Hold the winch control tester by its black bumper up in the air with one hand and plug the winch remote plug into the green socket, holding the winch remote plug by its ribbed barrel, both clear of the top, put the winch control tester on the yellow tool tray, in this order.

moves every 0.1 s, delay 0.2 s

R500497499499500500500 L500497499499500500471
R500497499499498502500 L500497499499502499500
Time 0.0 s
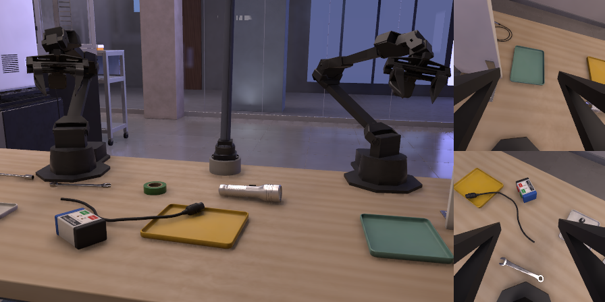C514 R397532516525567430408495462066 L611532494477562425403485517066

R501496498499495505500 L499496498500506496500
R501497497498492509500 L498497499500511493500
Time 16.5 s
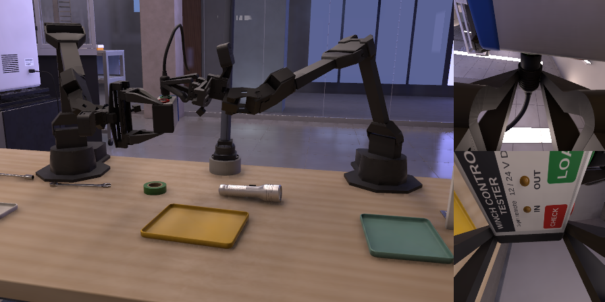C514 R464543480592505461501401488065 L462523495403483515483509402022

R501489497500501497500 L501501503
R499484498499501496500 L500506504500501500500
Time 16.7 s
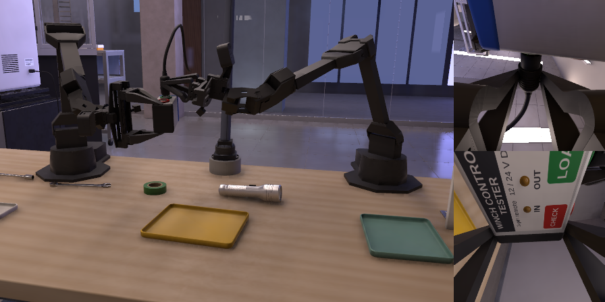C514 R464543480592505461501401488065 L462524495403482515484510402022

R498478499499501494500 L499511504500501499500
R497475499499501493500 L498513504500501498500
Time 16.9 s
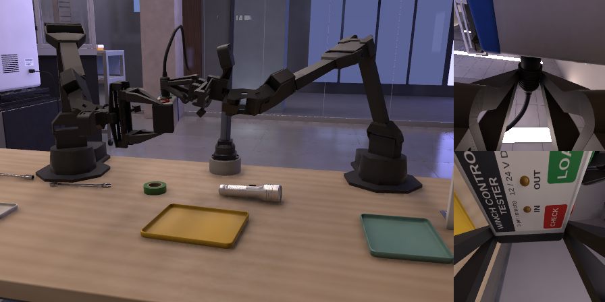C514 R464543480592505461501401488065 L463524495403482515484509402022

R497472498500502492500 L498516504500501497500
R497472498 L497517504
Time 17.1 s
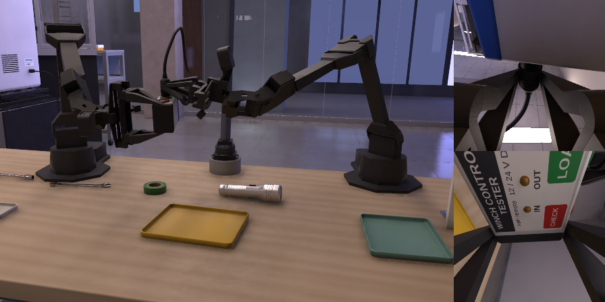C514 R464542480592505461501401488065 L463525495403482515484509402022

hold
hold
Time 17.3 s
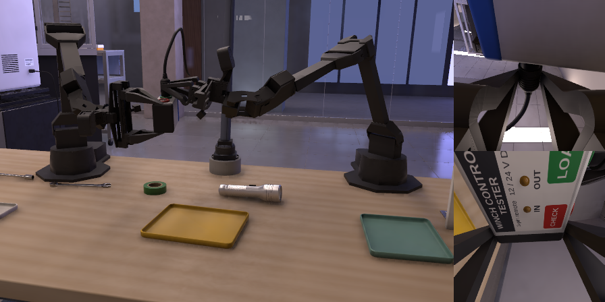C514 R464542480592505461500401488065 L463525496403482515483509402022

L497517504501501496500
hold
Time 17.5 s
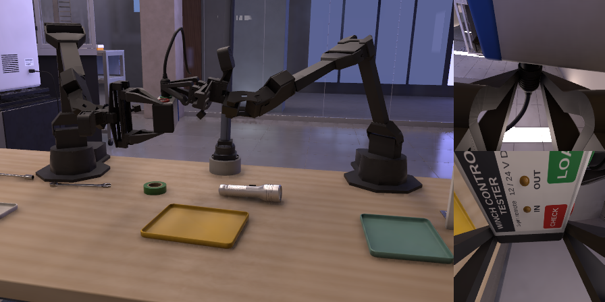C514 R464542480592505461500401488065 L463525496403482515483509402022

hold
hold
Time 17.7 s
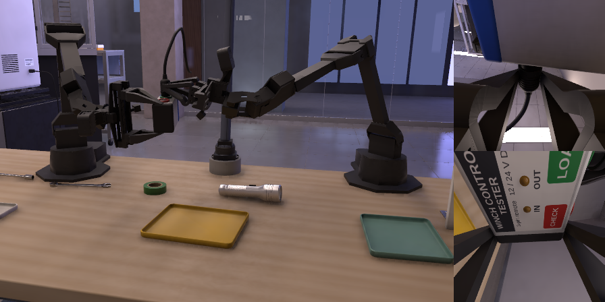C514 R464542480592505461500401488065 L463525495403482515483509402022

hold
hold
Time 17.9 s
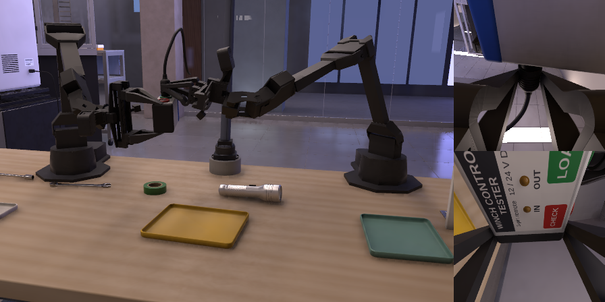C514 R464542480592505461500401488065 L463525495403482515483509402022

R498470500500501491500 L498520499498500496500
R499468502500500490500 L498526494495499495500
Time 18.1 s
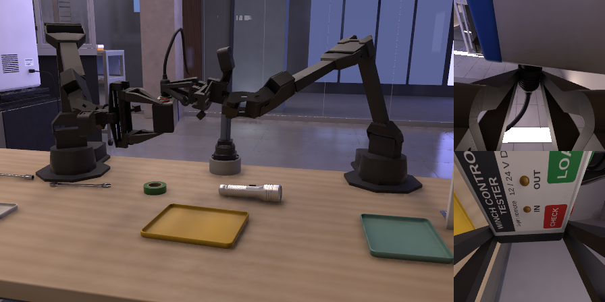C514 R464542480592505461500401488065 L463526495403482515483509402022

R501463506500499489500 L501537484495497493500
R503460510499498488500 L505545474495495491500
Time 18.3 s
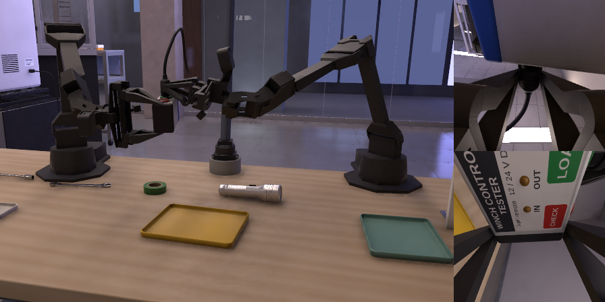C514 R464542480592505461500401488065 L463526495403482515483509402022

R504457512499497488500 L506539470495494490500
R505454513499497487500 L507531468495493489500
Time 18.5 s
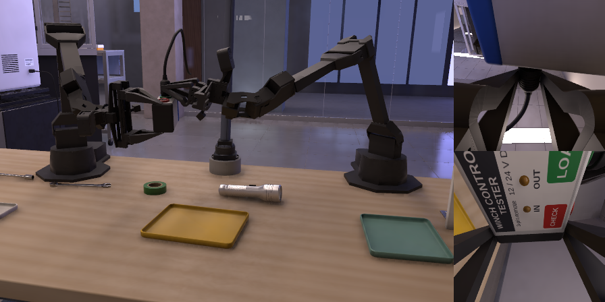C514 R464542480592505460500401488065 L463526496403483515483507402022

R505454514 L507529467496492488500
L507528466496492488500
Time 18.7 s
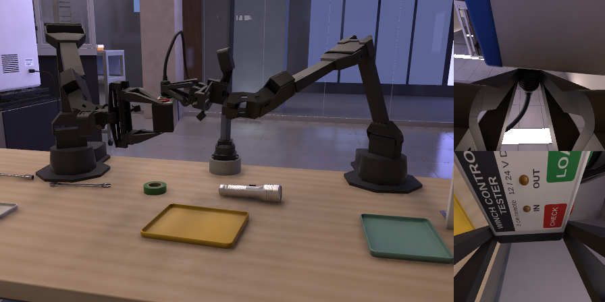C514 R464542480592505460500401488065 L463526496403483516483504402022

L507528466497492489500
hold
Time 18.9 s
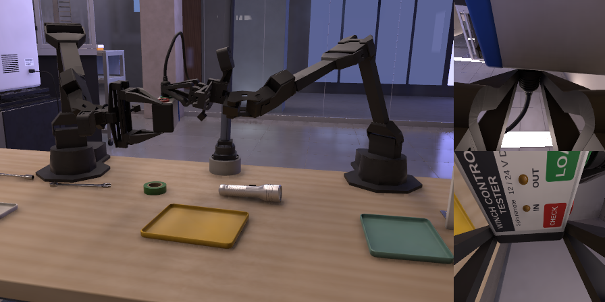C514 R464542480592505460500401488065 L463527496402485516483504401023

hold
R507452515499496487500 L508532464499494486500
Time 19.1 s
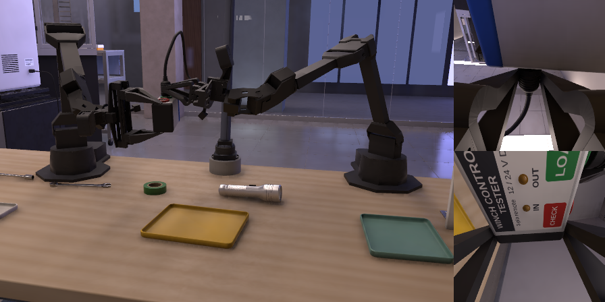C514 R464542480592505460500401488065 L463527496402489516484503401023

R508450516499496486500 L509535461500495481500
R508449516 L509535461499494481500
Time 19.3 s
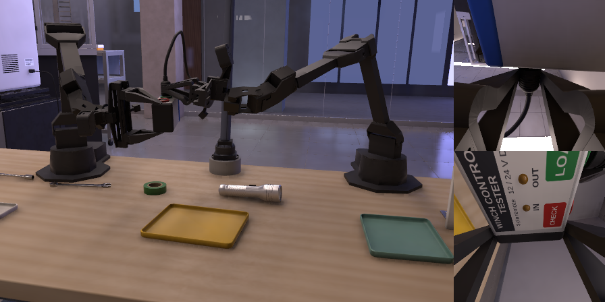C514 R464542480592505460500401488065 L463527496402490515484503401023

L509535461
hold
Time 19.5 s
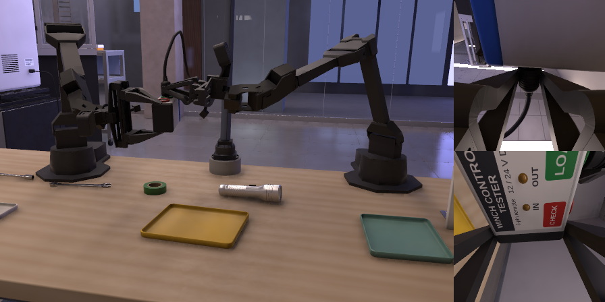C514 R464542480592505460500401488065 L463527495402495517483506402023

hold
hold
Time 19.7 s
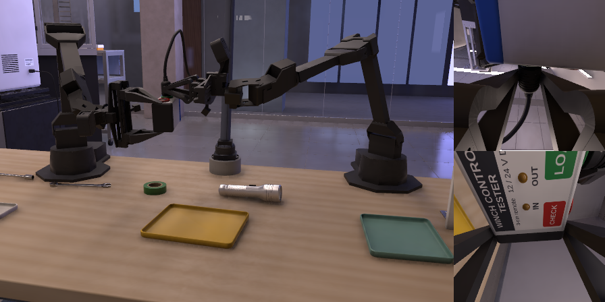C514 R464542480592504460499401488065 L463527495402500518482507402023

R507448516 L509552464497495493500
R507447516499495486500 L511567465497497494500
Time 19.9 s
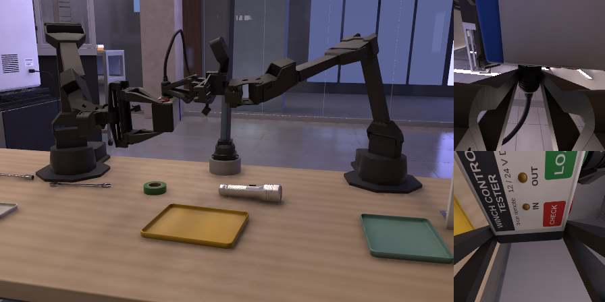C514 R464542480592504460499401488065 L463527495402501518482506402023

R507445516499495485500 L511572464498497495500
R508444517 L510574464500496495500
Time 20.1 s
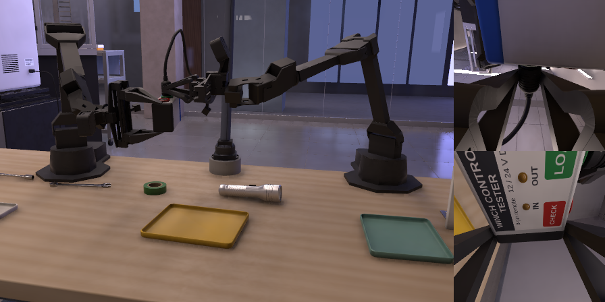C514 R464542480592504460499401487065 L463527495402500518482505402023

L508572464
L506571465501494491500
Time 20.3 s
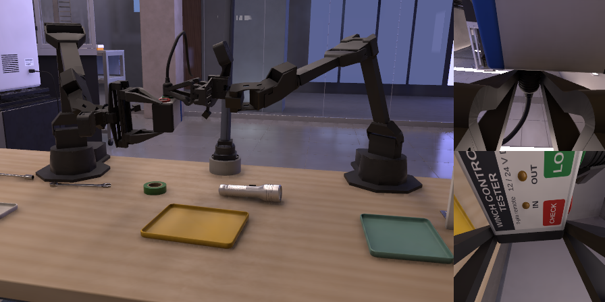C514 R464542480592505460499401487065 L464528495402496521479503402023

hold
hold
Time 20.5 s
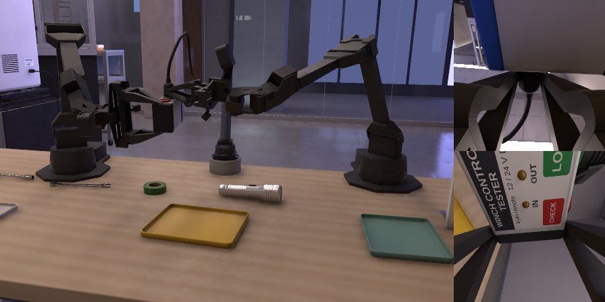C514 R464542480592505460499401487065 L464528496403492522478502402023

hold
hold
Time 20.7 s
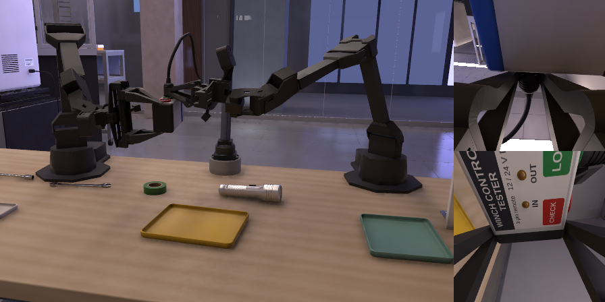C514 R464542480592505460499401487065 L465528496403491522478502403023

hold
hold
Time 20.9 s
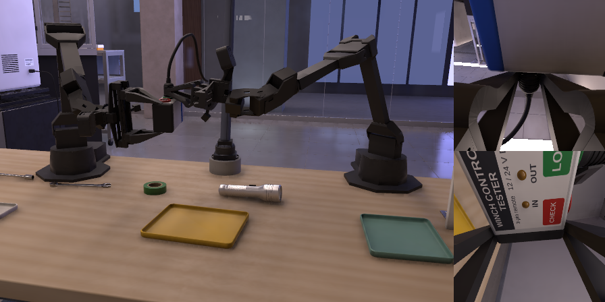C514 R464542480592505460499401487065 L465528496403491522478502403023

hold
hold
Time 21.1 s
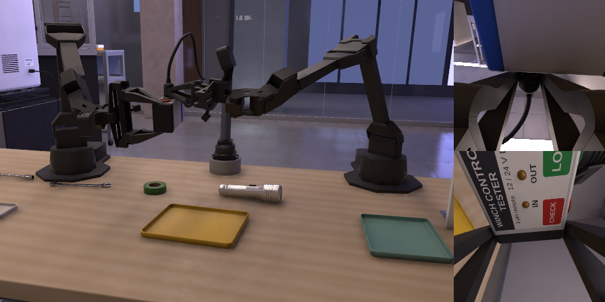C514 R464542480592505460499401487065 L465528496403491522478502403023

hold
hold
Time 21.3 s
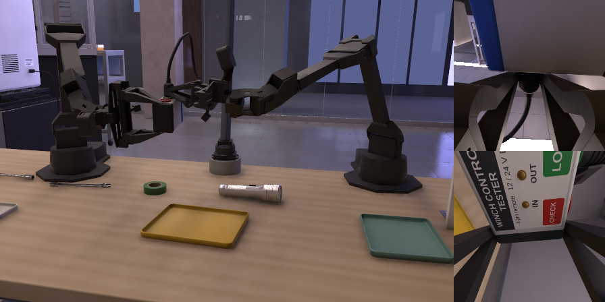C514 R464542480592505460499401487065 L465528496403491522478502403023

hold
hold
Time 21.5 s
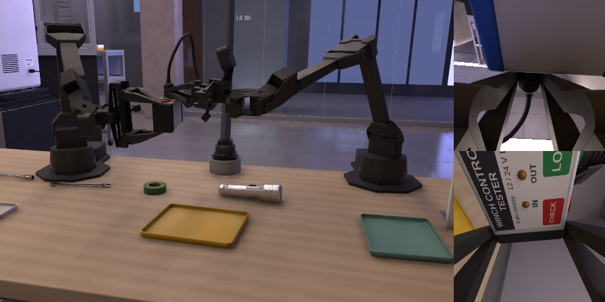C514 R464542480592505460499401487065 L465528496403491522478502403023

hold
hold
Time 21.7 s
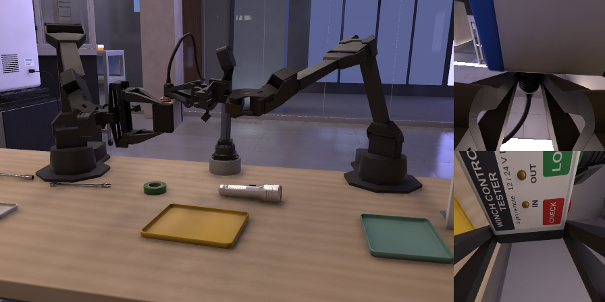C514 R464542480592505460499401487065 L465528496403491522478502403023

hold
L505570465
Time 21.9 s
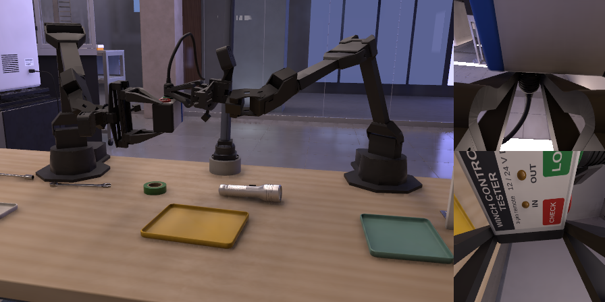C514 R464542480592505460499401487065 L465528496403491522478502403023

hold
hold
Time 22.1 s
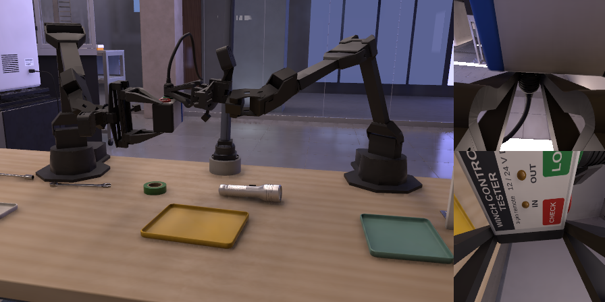C514 R464542480592505460499401487065 L465528496403491522478502403023

R504453511498497487500 L503557472501496490500
R500468504498500492500 L500535483501500494500
R498481501498501496500 L500511490501503499500
R497492501498500500500 L503486494501503502500
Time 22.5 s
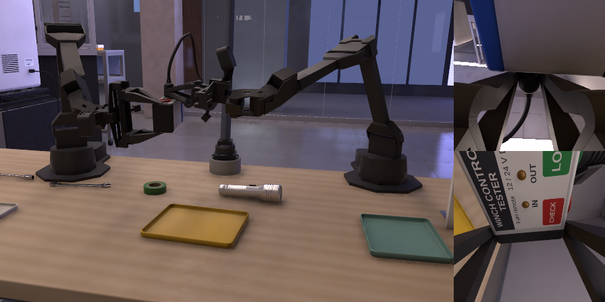C514 R464542480592505460499401487065 L465528496403491522477502403023

R498496502498500501500 L505470498500502505500
R499495503 L507458500499501507500
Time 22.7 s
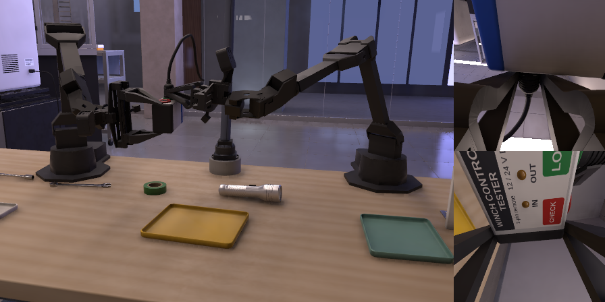C514 R464543480591505460500401488065 L465529495404490525475503403022

L507454500498500508500
hold
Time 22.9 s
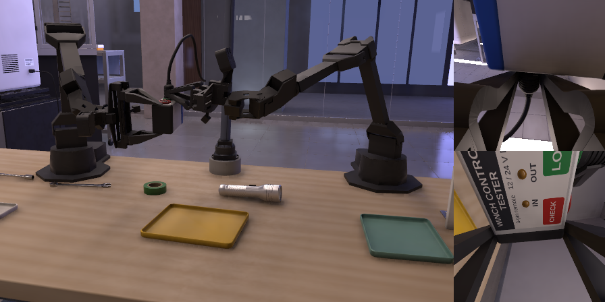C514 R464543480591506460501401487065 L465529495404491526474505404022

hold
R499495502496499501500
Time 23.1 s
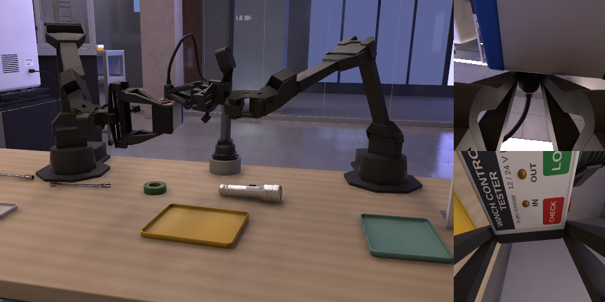C514 R464543480591505460500401487065 L465529495404491526473505404022

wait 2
R499493502497500500500 L506463501498500507500
R498489501497500498500 L504475500498500505513
R498487501498501497500 L503480500498500504500
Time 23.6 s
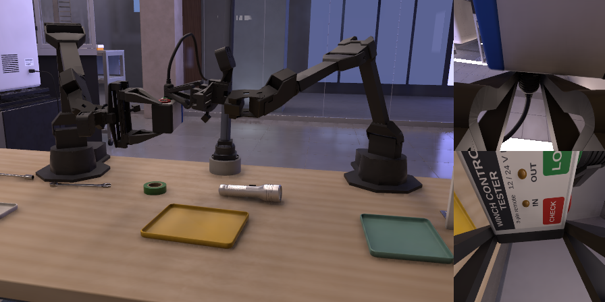C514 R464542480591505460500401487065 L465528495404491526473505404022

hold
R498486501 L502481501
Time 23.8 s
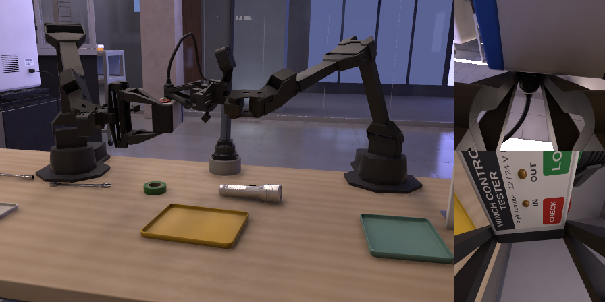C514 R464542480591505460500401487065 L465528495404491526473505404022

hold
L510479499
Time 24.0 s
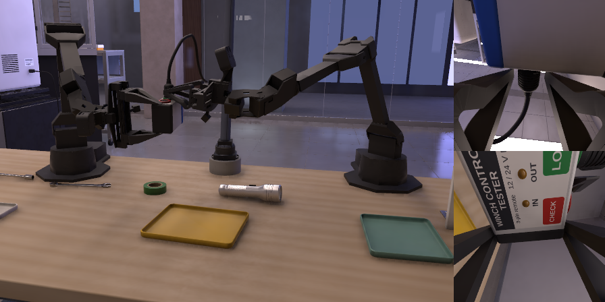C514 R464543480591505460500401488065 L465528495404491526473505404035

L523476497497500504500
R495484501499501499500 L540472492
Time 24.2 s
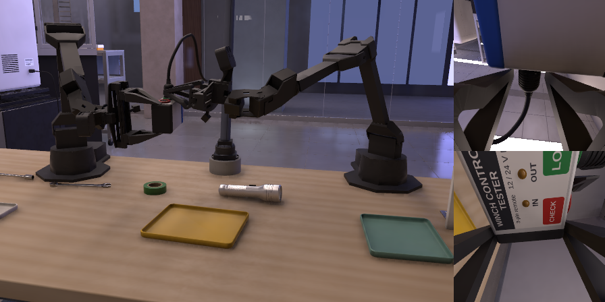C514 R464543480591505460500401488065 L465528495404491526473505404035

R490482502499502502500 L555464488
R487480501500502507500 L564455485
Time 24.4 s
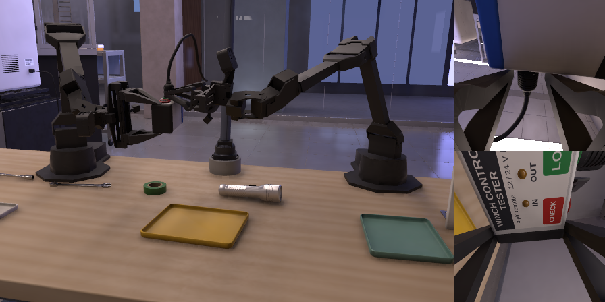C514 R464543480591505460500401488065 L466529495404491526473505404035

R488476500500503512500 L567453483
R492477496500503516500 L566450482498499504500
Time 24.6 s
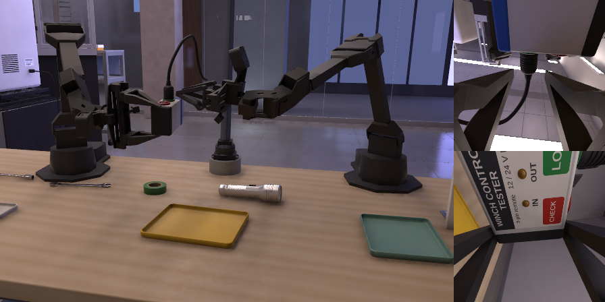C514 R463544480591508460502401486065 L472528492404492526473505404035

R495477491499504519500 L563448482
R500483487500504520500 L561445483
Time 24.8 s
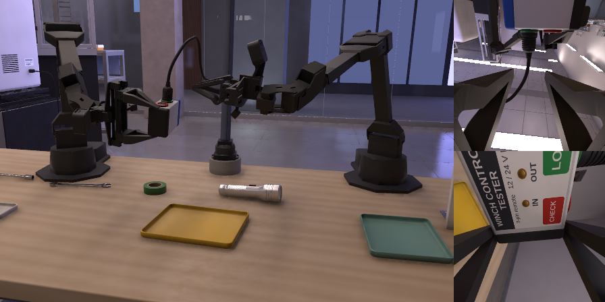C514 R461544480589518459512402481065 L484524488404491526473505404035

R505491484501504521500 L560442483496500504500
R510494483501503521500 L557443485495500504500
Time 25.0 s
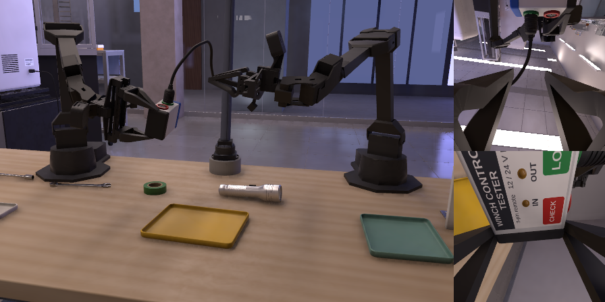C514 R460545478586530458523405478065 L492519484404490526474506404035

R514497482501502521500 L553445486
R517502481502502522500 L545447490
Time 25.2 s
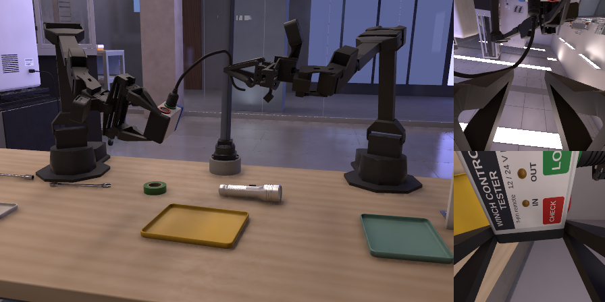C514 R461546476580542458534409474065 L501513480404490526474506404035

R518503480501501522500 L536452494
R519504479502501522500 L526460499
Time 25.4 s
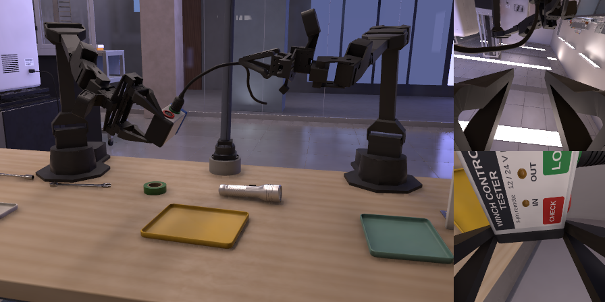C514 R462547474574552458544415471065 L508508477404490526474506404035

R520506480502501522500 L517468504
R520509480503501523500 L511473506495500503500
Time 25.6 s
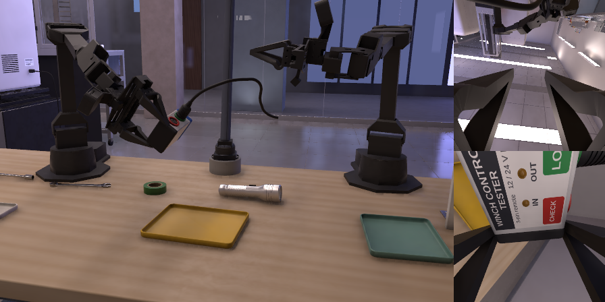C514 R464549472569560459551420468065 L512505475404490525474506404035

R521512481503501523500
R520514481503501523500
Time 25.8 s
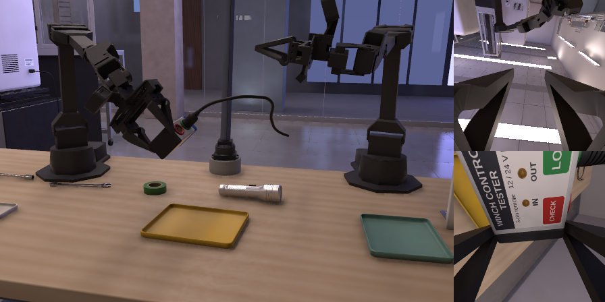C514 R467552468558572461563430465065 L514503474404490525474506404035

R519516481503502523500
R517517482504502523500
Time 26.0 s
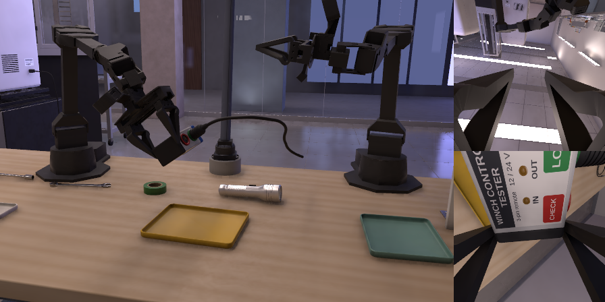C514 R470556465547580463571441463065 L514503474404490525474506404035

R516519484504503523500
R514521486504503523500
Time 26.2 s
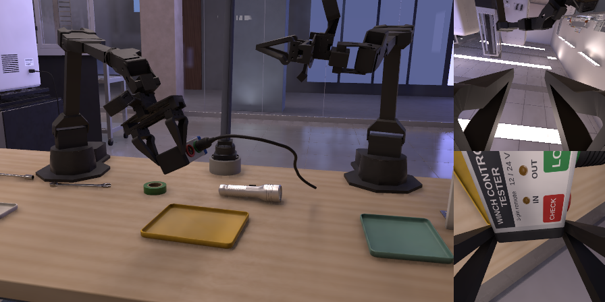C514 R472560463536587466578452460065 L514503474404490525474506404035

R514522487504503523500
R511522489504503522500
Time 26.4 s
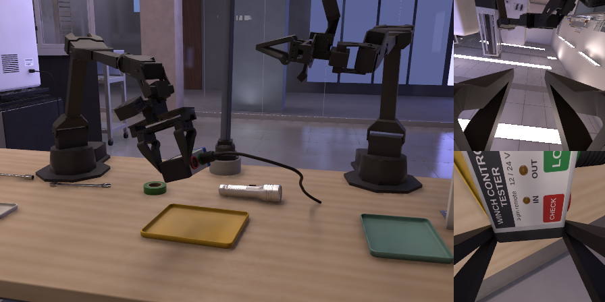C514 R474564461527591468582461458065 L514503474404490525474506404035

R508521492503503520500
R506520495502502515500
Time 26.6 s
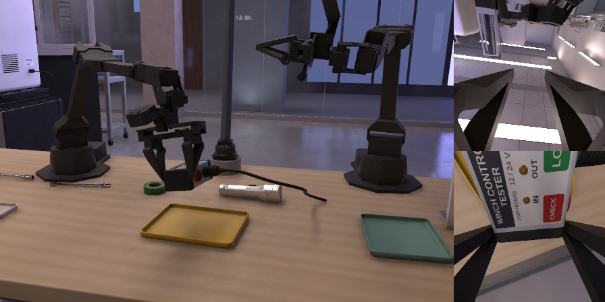C514 R476570458510595472586477455065 L514503474404490525474506404035

R505520497501501509500
R504514497
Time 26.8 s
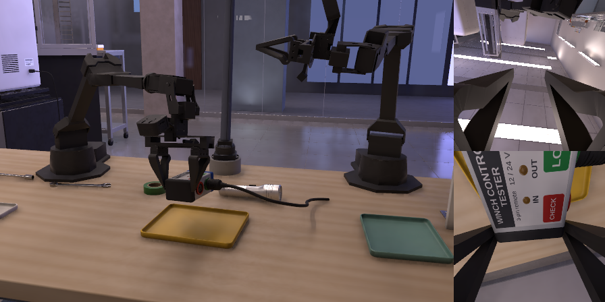C514 R476576457498597475588489453065 L514503474404490525474506404035

hold
hold
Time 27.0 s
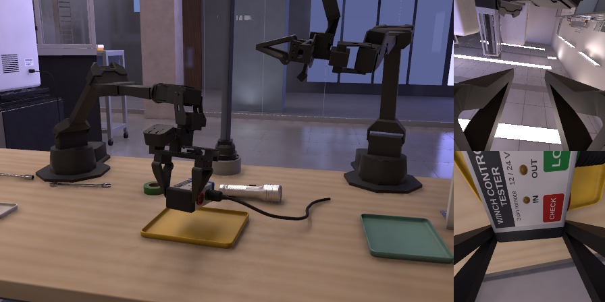C514 R477581457493597477588495453065 L514502474404490525474506404035

hold
R504491498
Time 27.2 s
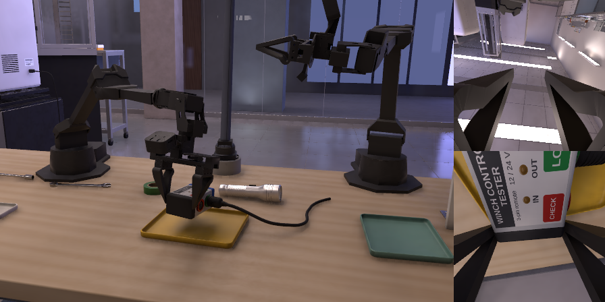C514 R477583457492597477588497452065 L514502474404490525474506404035

R505497498497499498500
R506504497497499497500
R506511498497498497500
